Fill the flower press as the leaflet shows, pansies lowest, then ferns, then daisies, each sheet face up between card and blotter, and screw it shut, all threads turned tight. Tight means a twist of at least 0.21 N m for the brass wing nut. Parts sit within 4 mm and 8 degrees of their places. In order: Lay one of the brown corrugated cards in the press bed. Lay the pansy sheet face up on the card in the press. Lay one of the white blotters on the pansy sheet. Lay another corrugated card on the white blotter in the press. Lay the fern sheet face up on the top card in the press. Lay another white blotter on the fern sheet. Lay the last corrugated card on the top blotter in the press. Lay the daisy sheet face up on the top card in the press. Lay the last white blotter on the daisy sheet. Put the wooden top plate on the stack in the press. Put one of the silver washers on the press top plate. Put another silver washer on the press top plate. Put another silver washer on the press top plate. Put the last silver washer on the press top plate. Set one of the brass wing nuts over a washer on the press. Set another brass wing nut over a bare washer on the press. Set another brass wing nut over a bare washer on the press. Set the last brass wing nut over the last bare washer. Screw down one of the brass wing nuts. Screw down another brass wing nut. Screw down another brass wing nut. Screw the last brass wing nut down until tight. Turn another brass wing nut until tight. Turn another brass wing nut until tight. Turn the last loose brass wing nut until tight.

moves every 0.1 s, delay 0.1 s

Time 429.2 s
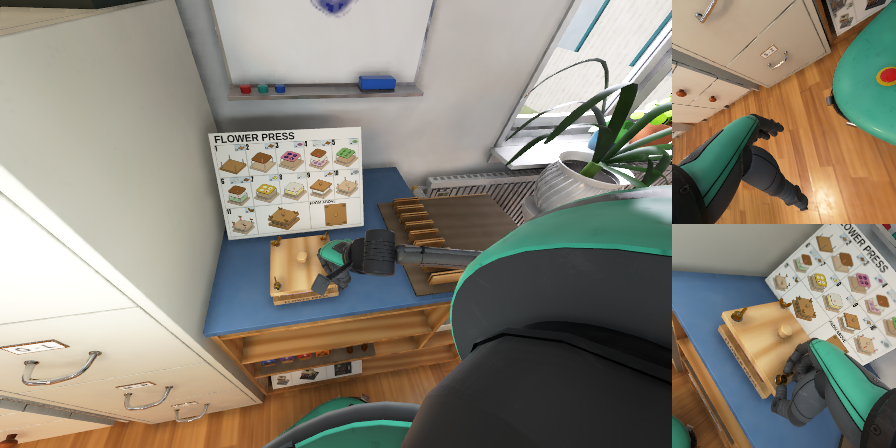C546 R501625329499600499451501587009t518530607i518563608m506543574r490540566l479539559e599573294 L418728186502592461552466422096t515512623i521394624m504394625r487393622l472396602e426593166 E467543

R499497499501556499500t500502499
R499489499500529499500
R499482501500498499500
R501485503500469499500e532471515
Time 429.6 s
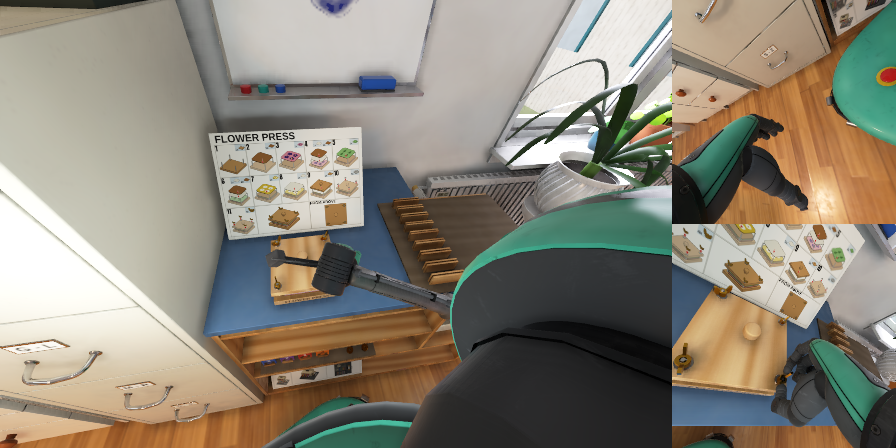C546 R501623328499600500517501599009t518530607i518563608m506543574r490540566l479539559e580595286 L418728186502592462552466422096t515512623i521394624m504394625r487393622l472396602e427593166 E467543

R501494502500451499500t500502499e552450518
R501499501500442500500t499500500e556433520
R499500500499440500500
R498499499499442501500
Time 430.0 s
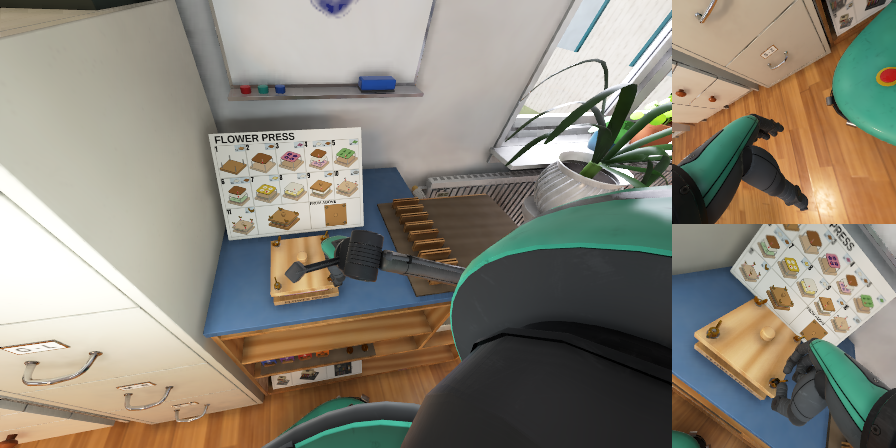C546 R501620329501600500460500592006t518532606i518563608m506543574r490540566l479539559e596578293 L418728186502592462552466422096t515512623i521394624m504394625r487393622l472396602e426593166 E467543

R498499499499445501500
R499499501499451501500
R499498503499456501500
R499499502499459501500
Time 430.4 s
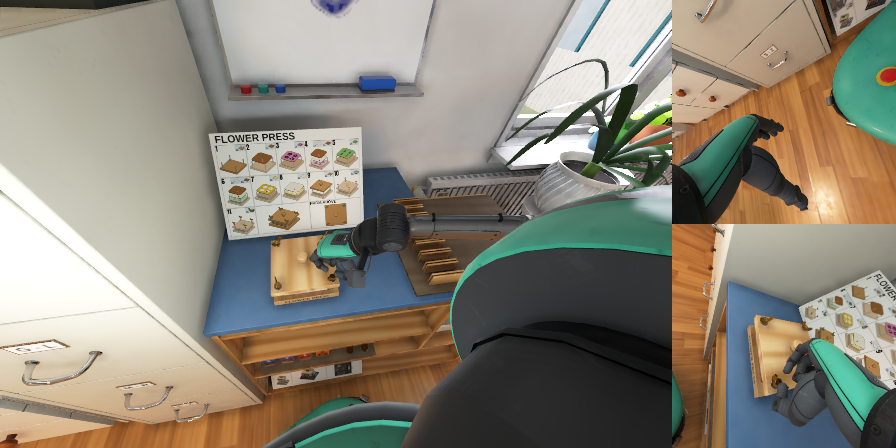C546 R501620328501600500408501539007t517531606i518563608m506543574r490540566l479539559e604553302 L418728186502592461552466422096t515512623i521394624m504394625r487393622l472396602e426593166 E467543

R500499501499456501500
R499500500498453501500
R498499499498449501500
R498499499498444501500
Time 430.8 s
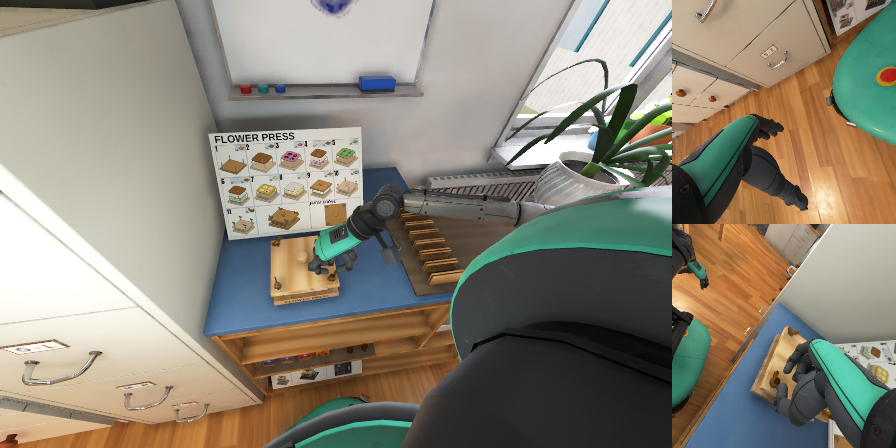C546 R501620329501600501402501479007t517531606i518563608m506543574r490540566l479539559e600558305 L418728186502592462552466422096t515512623i521394624m504394625r487393622l472396602e426593166 E467543

R499499499499441500500
R499499499499440500500
R499499499499440499500e450514524
R500499499499440499500
